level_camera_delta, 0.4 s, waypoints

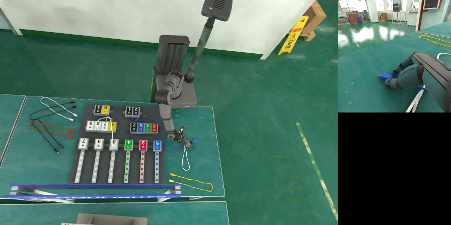R 386 1368 477, 64 68 36, 49 0 -87, 2, tips 14 29 105, 13 50 106, 6 36 62. Base. Camera 1366, 13 88 46, 99 -15 0

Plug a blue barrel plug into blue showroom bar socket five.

R490463509500500500498t500514495i502485495m500500496 B500500500
